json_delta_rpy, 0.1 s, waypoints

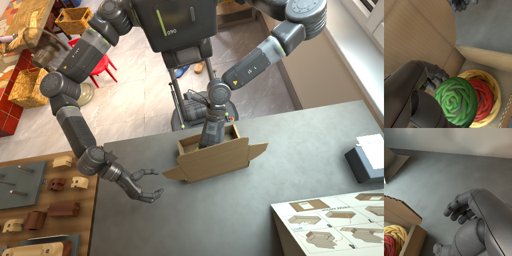R 587 -230 123, -17 70 -69, 98 3 -21, 48, tips 15 15 124, 21 78 125, 4 79 125, -13 79 122, -27 81 109. L 497 -18 106, 0 0 -100, -85 53 0, 90, tips 15 5 124, 21 -99 126, 4 -99 125, -13 -94 122, -27 -95 107. Base. Camera 798 -28 802, -49 -5 -87, 21 96 -17

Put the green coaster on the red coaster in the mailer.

{"right": {"position": {"x": 0.1, "y": 1.2, "z": 0.1}, "middle": {"middle_x": 0.0, "middle_y": -0.4, "middle_z": 0.0}, "ring": {"ring_x": 0.0, "ring_y": 0.3, "ring_z": 0.0}, "little": {"little_x": 0.0, "little_y": -0.2, "little_z": 0.0}}, "left": {"position": {"x": 3.9, "y": -19.1, "z": -2.4}, "rotation": {"roll": -0.2, "pitch": -0.2, "yaw": -2.0}, "grip": 0.78, "thumb": {"thumb_x": 0.0, "thumb_y": -15.5, "thumb_z": 1.7}, "index": {"index_x": -0.1, "index_y": 9.5, "index_z": 1.4}, "middle": {"middle_x": -0.4, "middle_y": 4.9, "middle_z": -0.3}, "ring": {"ring_x": 0.0, "ring_y": -0.2, "ring_z": 0.1}}, "base": {"forward": 0.3, "left": -0.4, "turn_left": 0.0}}
